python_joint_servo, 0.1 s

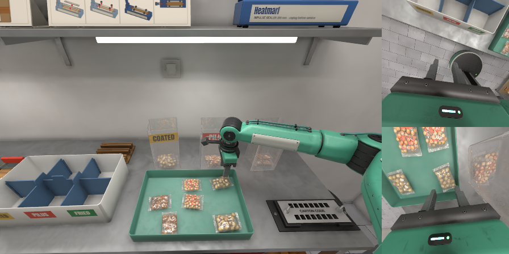R joints 82 47 -90 107 83 -86 -23, 559 -221 914, 0 0 -100, 99 -12 0, 47. L joints 134 102 -100 133 102 -113 35, 329 471 1125, 15 0 -99, 2 -100 0, 36. Torso joints 629. Base. Head -9 34. Camera 141 -12 1439, 81 -12 -57, -15 -99 0
right.servo_j([1.432, 0.826, -1.566, 1.866, 1.450, -1.507, -0.405])
right.gripper.move(0.047)
left.servo_j([2.336, 1.773, -1.744, 2.318, 1.787, -1.966, 0.617])
left.gripper.move(0.036)
torso.move(0.629)
base.move(0.000, 0.000, 0.000)
head.move(-0.150, 0.601)

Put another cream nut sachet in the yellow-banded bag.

right.servo_j([1.402, 0.822, -1.584, 1.855, 1.419, -1.475, -0.553])
